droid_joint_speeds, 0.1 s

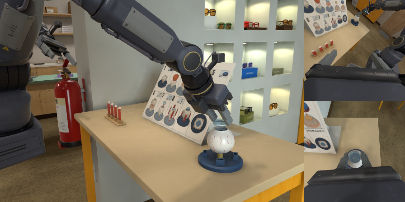R joints 94 39 57 93 139 -20 -18, 440 -613 910, 63 -14 -77, -22 -98 0, 39. L joints -9 12 -3 118 46 55 90, 370 30 1071, 1 -82 -57, -92 -23 31, 110. Torso joints 514. Base. Camera -157 -869 1103, 75 63 -22, 63 -77 -3

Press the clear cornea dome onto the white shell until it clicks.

[-0.04, 0.10, -0.11, 0.00, -0.08, 0.10, 0.01, 0.76, 0.00, 0.00, 0.00, 0.00, 0.00, 0.00, 0.00, 0.00, 0.000, 0.000, 0.000, 0.00]
